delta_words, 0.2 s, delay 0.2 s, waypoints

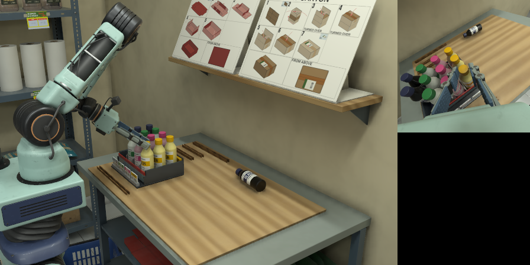R -201 561 1444, 78 61 14, 18 0 -98, 32. Base. Camera 726, 0 34 94, 100 1 0

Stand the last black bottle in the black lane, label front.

R left 2 up 6 near 1 tipaway 0 open 1 B501501500
